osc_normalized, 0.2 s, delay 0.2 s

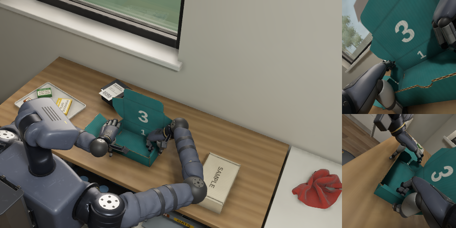R 568 -91 820, 1 -6 -100, -6 100 -6, 14, tips 15 29 124, 23 57 124, 6 58 123, -10 43 53, -23 42 50. L 523 97 815, 38 15 -91, -85 -34 -41, 96, tips 15 29 113, 21 -122 113, 3 -122 114, -12 -124 111, -29 -119 90. Base. Camera -410 -649 2160, 64 33 -70, 52 -85 8

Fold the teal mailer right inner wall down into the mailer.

[0.000, -0.011, 0.000, 0.000, 0.000, 0.000, 0.99, 0.000, 0.020, -0.006, 0.000, -0.010, -0.003, 0.002, -0.019, -0.006, 0.001, 0.005, -0.030, 0.005, 0.005, -0.025, 0.000, 0.000, 0.000, 0.000, 0.000, 0.000, -1.00, 0.000, 0.000, 0.000, 0.000, 0.000, 0.000, 0.004, -0.011, 0.008, 0.000, 0.000, 0.000, 0.000, 0.000, 0.000, 0.000, 0.000, 0.000]
